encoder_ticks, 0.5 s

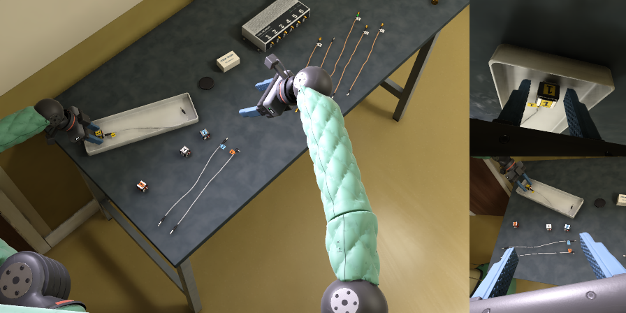R joints 113 0 -102 69 -24 63 -65, 740 375 421, -35 61 -70, 87 50 0, 80. L joints 104 125 -115 117 88 -53 157, 391 771 22, 49 -11 -86, 22 98 0, 44. Torso joints 675. Camera 278 -306 1581, 25 42 -87, 85 -53 -2
3335,2045,882,2830,1775,2766,1309,80,3234,3476,736,3378,3046,1444,3834,44,675

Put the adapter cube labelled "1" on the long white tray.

3335,2045,882,2830,1775,2766,1309,80,3223,3488,805,3396,3073,1390,3839,49,675
